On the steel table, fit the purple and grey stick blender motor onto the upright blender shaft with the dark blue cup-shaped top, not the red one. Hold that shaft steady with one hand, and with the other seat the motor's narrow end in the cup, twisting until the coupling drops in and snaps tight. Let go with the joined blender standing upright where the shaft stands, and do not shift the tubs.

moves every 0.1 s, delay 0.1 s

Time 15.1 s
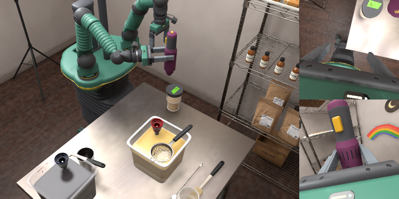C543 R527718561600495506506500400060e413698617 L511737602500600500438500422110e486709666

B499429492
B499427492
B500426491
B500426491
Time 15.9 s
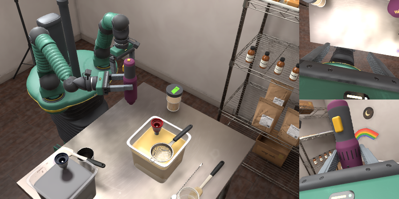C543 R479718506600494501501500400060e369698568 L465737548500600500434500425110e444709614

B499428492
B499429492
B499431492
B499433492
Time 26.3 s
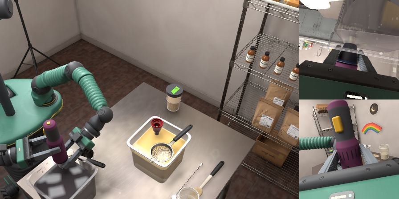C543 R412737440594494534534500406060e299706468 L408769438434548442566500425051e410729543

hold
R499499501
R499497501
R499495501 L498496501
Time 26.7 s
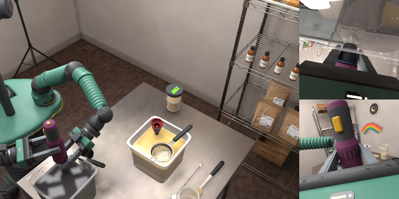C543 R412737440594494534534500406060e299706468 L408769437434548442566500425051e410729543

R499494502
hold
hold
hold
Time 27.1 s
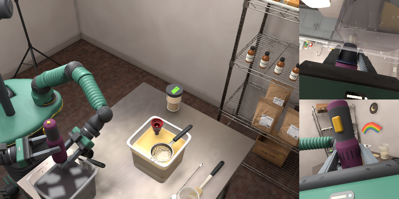C543 R412737440594495534534500406060e299706468 L408769437434547442566500425051e410729543

R499495501
R499494501
hold
R498496502
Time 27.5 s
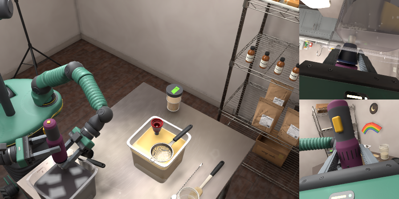C543 R413736440594495534534500406060e299706469 L408769437434548442566500425051e410729543

hold
hold
R498494501500501500500
R499491501500504500500
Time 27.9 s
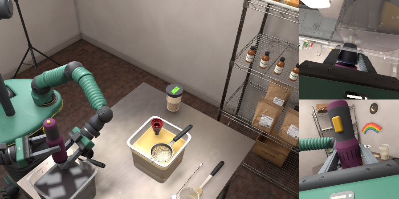C543 R413736440594495534534500406060e299706469 L408769437434548442566500425051e410729543

R499490501500510499500
R499491501500513499500
R498496502
R498502502500501500500
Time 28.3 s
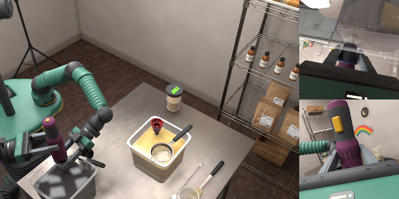C543 R413733440598495521521500402060e296703475 L408769437434548442566500424051e410729543

R499506501500494500500
R499506500500490499500
R498504501500489499500
R498503502500491499500
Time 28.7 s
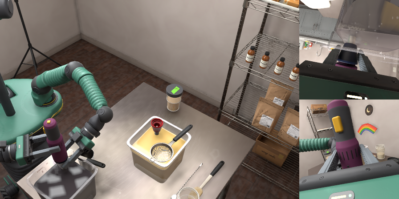C543 R413736440595495530530500405060e298704472 L408769437434548442566500425051e410729543

R498502504500493500500
R498502504500495500500
R498502503500496500500 L498496501499500500500
R499503502500497500500
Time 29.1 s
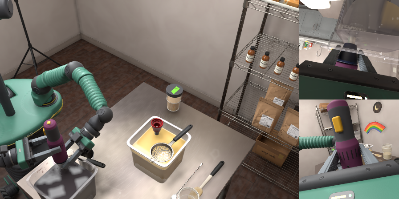C543 R412737441592494539539499408060e300707466 L408769438434548442566500425051e410729543

R499504502 L499496501
hold
hold
hold
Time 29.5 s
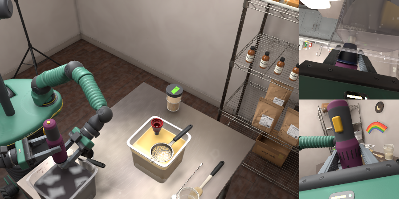C543 R412737441591494541541499409060e301708465 L408769438434548442566500425051e410729543

R500501501
R500498501
R500495501
R499493502
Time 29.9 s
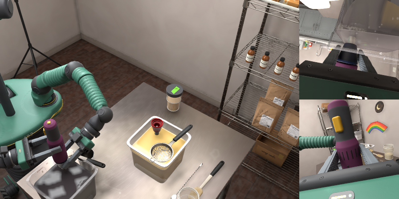C543 R413737441591494541541499409060e301708465 L408769437434547442566500425051e410729543

R498492503
R498493502
hold
hold
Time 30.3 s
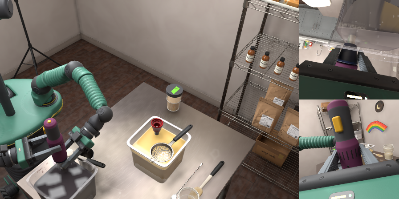C543 R413736441591495541541500409060e300708466 L408768437434547442566500425051e410728543

hold
R498495502
L499501502500500500517
R498497502
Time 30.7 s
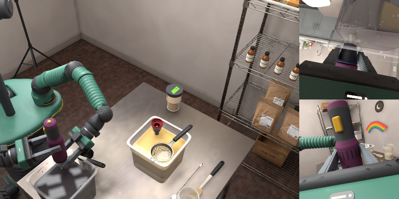C543 R413736441591495541541499409060e300708466 L408768437434547442566500425052e410728543

R499501501
R499503501
R498502502500500500540
hold
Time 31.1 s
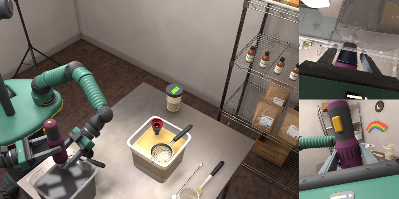C543 R413737441591495541541500409063e301708465 L408769437434547442566500425067e410729543

hold
hold
hold
R499499501
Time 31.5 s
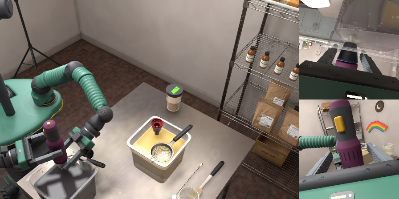C543 R412737441591495541541500409100e301708465 L408769437434547442566500425067e411729543

L498498502
L502495505
L506491509500501500503
L510488513
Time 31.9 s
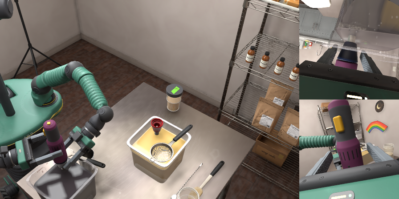C543 R412737441591495541541500409100e301708465 L409768438434547442566500425068e411729543

R498498501500500500503 L513486514500500500500
R492498498 L516483516
R483498494500500500505 L517481517500500500508
R473498489 L516479517
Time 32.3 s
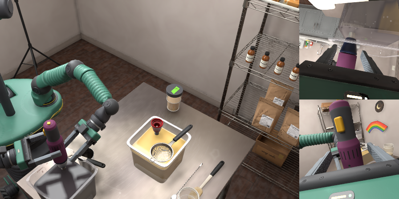C543 R410737440591495541541500409106e300708465 L415762444434547442566500425077e411728545

R465497485500500500503 L516479516500500500505
R462496484 L514480515
R462497484 L513482513500501500505
R467497486 L512484512
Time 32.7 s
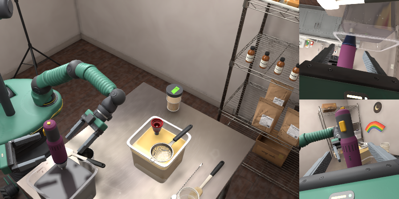C543 R396736434591495540540500408108e295706466 L422754450434547442566500425088e412729546

R473498489 L510486510500500500500
R484498494 L505491507
hold
hold
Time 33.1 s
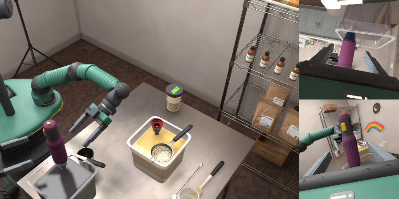C543 R387736430591495540540500409108e292706465 L426749454434547442566500425088e413731544

hold
hold
hold
R500499501 L499499500
L499499500
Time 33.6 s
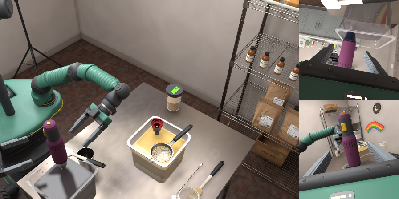C543 R387736430591495541541500409108e292706465 L426750454434547442566500425088e413732544

hold
R499499500
hold
hold
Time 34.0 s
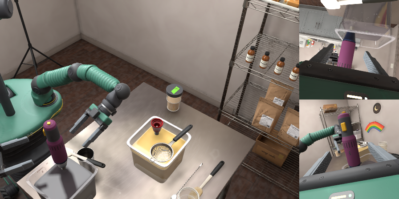C543 R388736429591495541541500409108e292706465 L426750453434547442566500425088e413732544

hold
hold
hold
hold
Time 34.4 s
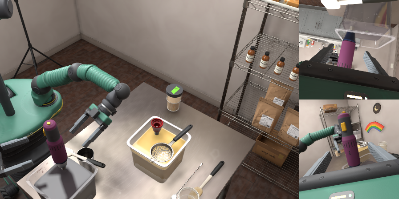C543 R388736429591495541541500409108e292706465 L426750453434547442566500425088e413732544

hold
hold
hold
hold
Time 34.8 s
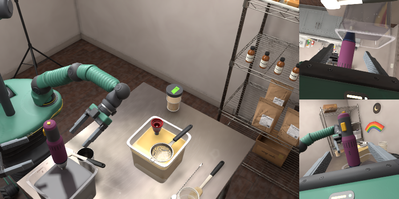C543 R388736429591495541541500409108e292706465 L426750453434547442566500425088e413732544

done
